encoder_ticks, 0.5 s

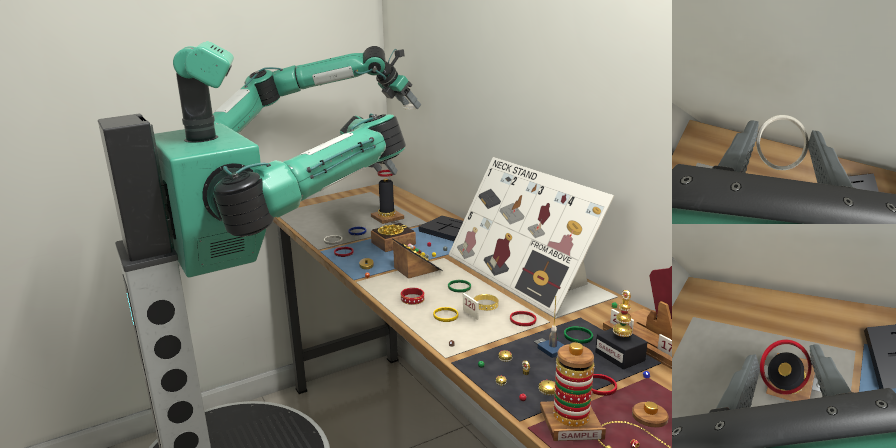R joints 100 -10 -102 70 -115 60 69, 685 249 171, 61 25 -75, 38 -92 0, 55. L joints 114 38 -102 71 -100 66 41, 832 323 356, 66 7 -75, 9 -100 -1, 55. Torso joints 562. Base. Camera -236 -1471 732, 36 86 -36, 91 -42 -7
3189,1930,884,2839,744,2732,2832,55,3349,2484,885,2855,914,2801,2511,55,562,0,0,2048

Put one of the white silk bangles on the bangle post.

3165,1924,867,2836,719,2719,2850,55,3349,2484,885,2855,914,2801,2511,55,562,0,0,2048
